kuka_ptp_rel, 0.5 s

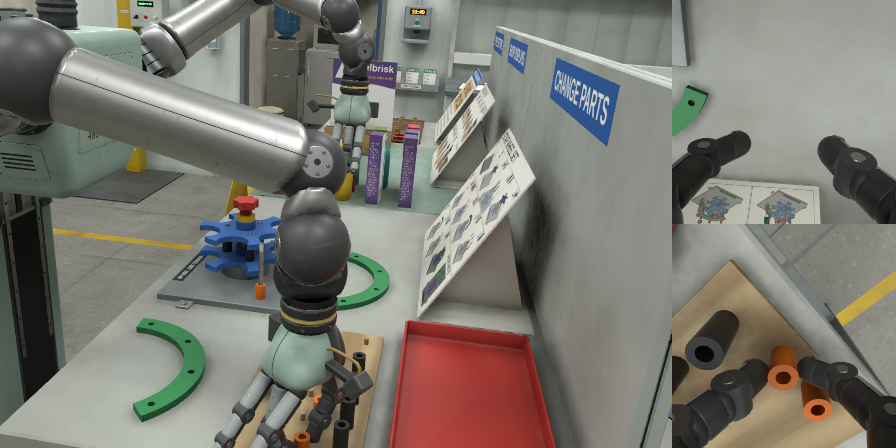R joints 113 46 -133 71 -70 23 -120, 598 -456 33, -1 0 -100, -59 -80 1, 16, tips 0 -18 145, 23 102 129, 0 16 147, -23 103 129. L joints 135 37 -131 101 -72 32 56, 539 265 175, 0 -1 -100, 0 100 -1, 41, tips 0 30 145, 23 -102 129, 0 -28 146, -23 -100 131. Torso joints 673. Base. Camera 704 -1021 495, -13 93 -34, 98 16 6

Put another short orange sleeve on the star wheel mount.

R: PTP_REL {A1 4.04, A2 0.04, A3 1.11, A4 3.99, A5 -3.54, A6 0.16, A7 0.07}
R: GRIP(0.5)
R: SET_thumb({thumb_x 0.0, thumb_y 4.2, thumb_z -0.9})
R: SET_index({index_x 0.0, index_y -8.9, index_z 7.7})
R: SET_middle({middle_x 0.0, middle_y -5.8, middle_z -1.9})
R: SET_ring({ring_x 0.0, ring_y -10.5, ring_z 8.7})
L: PTP_REL {A1 0.04, A2 0.06, A3 0.00, A4 0.06, A5 -0.01, A6 -0.02, A7 0.00}
L: GRIP(41.3)
